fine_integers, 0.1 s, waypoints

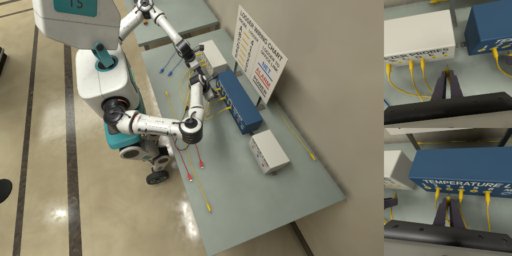R 561 -85 60, 50 19 -84, 0 -98 -21, 11. L 545 109 60, 39 0 -92, 0 -100 0, 11. Base. Camera 246 -732 973, 10 47 -88, 94 -33 -7
56085,-8537,6041,-28305,755,-7611,1081,54451,10885,5964,-30773,-35,-6253,1091,0,0,0

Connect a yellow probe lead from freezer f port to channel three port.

57154,-8473,6029,-28305,763,-7608,0,56660,11020,5966,-30758,-92,-6290,69,9,-28,-4
